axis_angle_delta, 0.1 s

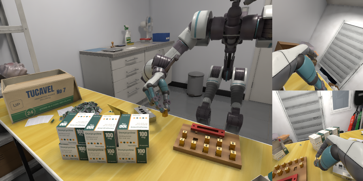R 840 -158 90, 39 59 -71, 89 -44 12, 0, tips 21 44 153, 24 73 155, 9 55 79. L 702 122 468, 76 -48 -44, -59 -79 -15, 119, tips 21 14 152, 30 -130 154, 6 -130 154. Camera 1383 65 396, -78 -50 -37, -52 85 -5

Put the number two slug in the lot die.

right position: -1.4 -4.3 -0.2; rotation: 0.30 -0.44 -0.84 9.5; gripper: 0.0; thumb: 0.1 0.8 -0.2; index: 0.1 -0.8 -0.2; middle: 0.0 0.0 0.0
left position: 0.0 0.0 0.0; rotation: 0.55 0.32 0.77 0.1
